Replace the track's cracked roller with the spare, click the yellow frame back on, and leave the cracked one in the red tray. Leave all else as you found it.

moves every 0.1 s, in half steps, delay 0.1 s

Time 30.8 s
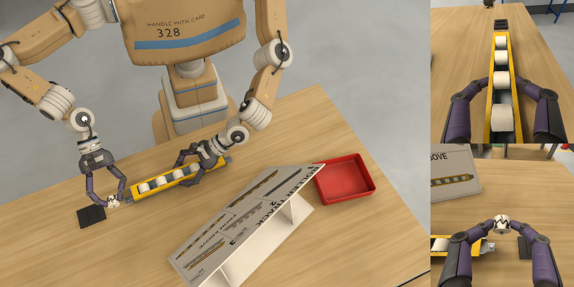C562 R423730333531562428408500460025t500478646i500520646e351674406 L466747355425557466459500591038t500527645i500473646e538699430

R523496564500492500500e492490507 L503494507
R521496554500494500500e498494502 L503494507
R516496542500496500500e498498500 L503494507
R509496524e500500498
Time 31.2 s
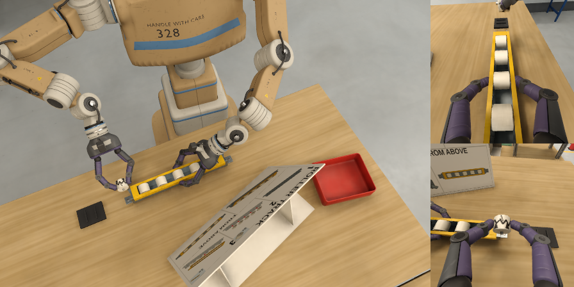C562 R427730344535562429410500456025t500478646i500520646e349673407 L466747355425558467459500591038t500527645i500473646e538699430

R504496511e501496496
Re501498496
hold
Lt500475490i500537484
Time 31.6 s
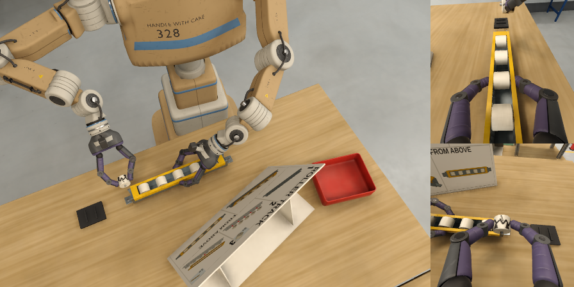C562 R427730345535562429410500456025t500478646i500520646e349672407 L466747355426558466459500591038t500527645i500473646e539699430

L501494506t500491498i500514497
L501494506500500498500t500501500i500499500
Lt500503500i500497500
Lt500505500i500496500
Lt500518500i500484500
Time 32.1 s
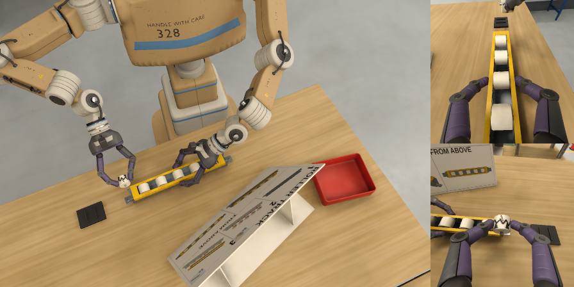C562 R427730345535562429410500456025t500478646i500520646e349672407 L466747356426559467459501591045t500530645i500469647e538699430

L503492505i500482499
R502496502 L503476505500500502500t500512500i500487500
L505456505i500495500
L514446509
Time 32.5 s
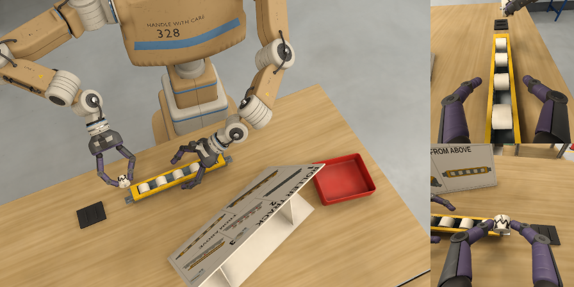C562 R427730345535562429410500456025t500478646i500520646e349672407 L466742356426558466459500591076t500546646i500454647e540698430

L529444516e540484502
L553448528e565492510
L574450538
L585454542
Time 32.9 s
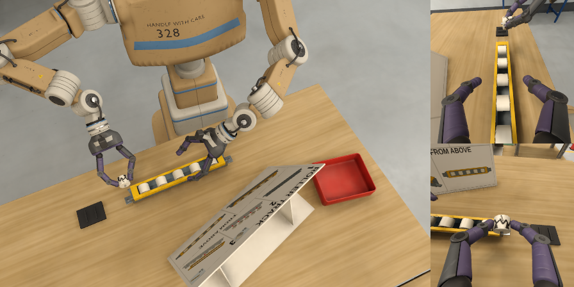C562 R427730345535562430410500456025t500478646i500520646e349672407 L476732360426558466459501591076t500546646i500454647e553697432

L585454542
L584456540
L580458537
L567466532
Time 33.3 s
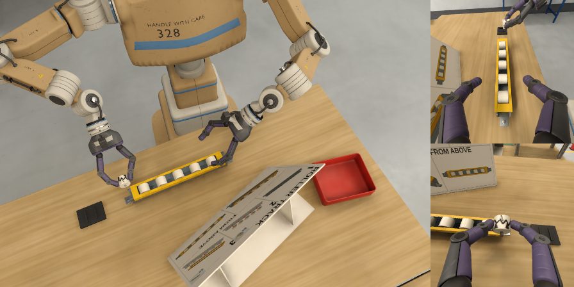C562 R427729345535562429410500456025t500478646i500520646e349673407 L494723368426558466459501591076t500546646i500454647e568697438

L551472527
L529482516
hold
hold
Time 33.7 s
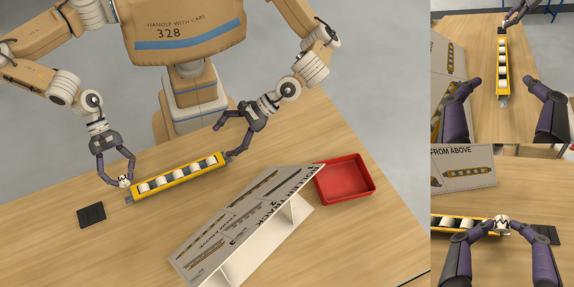C562 R427729345535562429410500456025t500478646i500520646e349673407 L501719371426558466459500591076t500546646i500454647e573695440

hold
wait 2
L502498502
L500498502
L500498502
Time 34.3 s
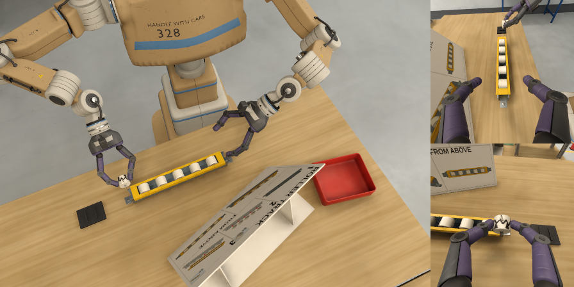C562 R427730345535562429410500456025t500478646i500520646e349673407 L500719371426558467459500591076t500546646i500454647e573695440

hold
hold
hold
B500505501
B499513504
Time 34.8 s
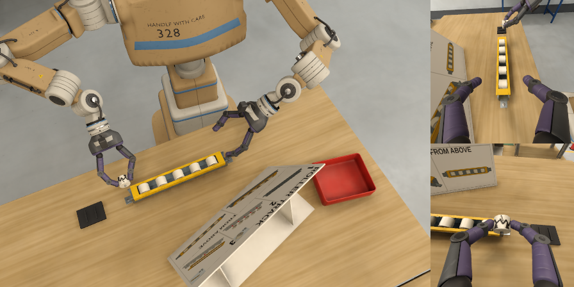C562 R427730345535562430410500456025t500478646i500520646e350673407 L501720371426558467459500591076t500546646i500454647e573695440

B497522507
B496531510
B495540513
B494547515
